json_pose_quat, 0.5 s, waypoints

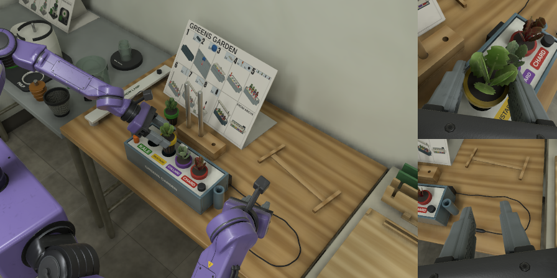R 453 -425 308, 73 30 -62, 37 -93 0, 32. L 540 0 150, 44 -66 -60, -83 -56 0, 53. Base. Camera -16 -757 1133, 47 49 -73, 72 -70 0
{"right": {"position": [0.453, -0.425, 0.308], "rotation": [0.085, -0.883, -0.170, -0.429], "gripper": 0.032}, "left": {"position": [0.540, 0.000, 0.150], "rotation": [0.210, 0.789, -0.422, 0.394], "gripper": 0.053}, "base": [0.000, 0.000, 0.000]}

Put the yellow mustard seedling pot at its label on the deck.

{"left": {"position": [0.537, 0.000, 0.107], "rotation": [0.212, 0.790, -0.417, 0.397], "gripper": 0.050}}
